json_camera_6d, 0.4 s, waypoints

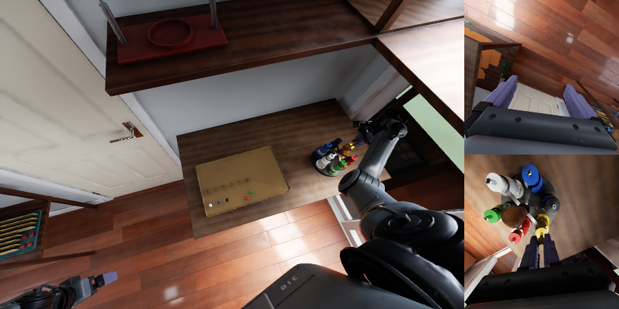R 634 -61 855, 0 41 91, 6 -91 41, 14. L -447 438 559, 0 41 91, -85 47 -22, 94. Base. Head -31 66. Camera 942, 0 -41 -91
{"right": {"position": [0.634, -0.061, 0.855], "rotation": [-0.998, -0.057, 0.024, 0.062, -0.909, 0.413], "gripper": 0.014}, "left": {"position": [-0.447, 0.438, 0.559], "rotation": [0.521, 0.777, -0.353, -0.854, 0.474, -0.216], "gripper": 0.094}, "base": [0.000, 0.000, 0.000], "head": [-0.548, 1.144]}

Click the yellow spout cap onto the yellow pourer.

{"right": {"position": [0.633, -0.060, 0.858], "rotation": [-0.998, -0.056, 0.024, 0.061, -0.909, 0.412], "gripper": 0.000}, "left": {"position": [-0.447, 0.438, 0.559], "rotation": [0.521, 0.777, -0.353, -0.854, 0.474, -0.216], "gripper": 0.094}, "base": [0.000, 0.000, 0.000], "head": [-0.546, 1.144]}
